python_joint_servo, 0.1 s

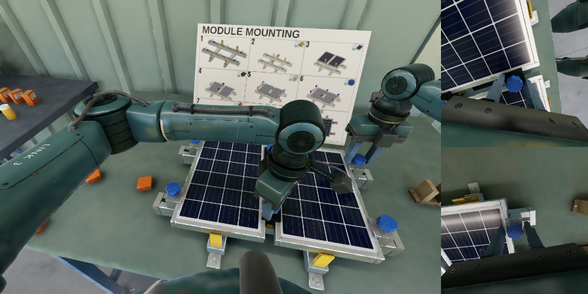R joints 76 46 -72 82 79 -97 -151, 531 -291 124, -1 -1 -100, 7 -100 1, 40. L joints 81 5 -85 99 82 -96 150, 356 -65 123, 0 0 -100, -83 56 0, 41. Torso joints 395. Base. Head 8 43. Camera 111 12 508, 72 11 -68, 15 -99 0
right.servo_j([1.330, 0.800, -1.255, 1.425, 1.383, -1.701, -2.627])
right.gripper.move(0.040)
left.servo_j([1.415, 0.082, -1.481, 1.734, 1.432, -1.671, 2.612])
left.gripper.move(0.041)
torso.move(0.395)
base.move(0.000, 0.000, 0.000)
head.move(0.148, 0.750)

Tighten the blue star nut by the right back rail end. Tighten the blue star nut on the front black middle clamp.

right.servo_j([1.342, 0.804, -1.279, 1.429, 1.392, -1.686, -2.839])
right.gripper.move(0.003)
left.servo_j([1.403, 0.082, -1.474, 1.734, 1.420, -1.678, 2.829])
left.gripper.move(0.001)
torso.move(0.396)
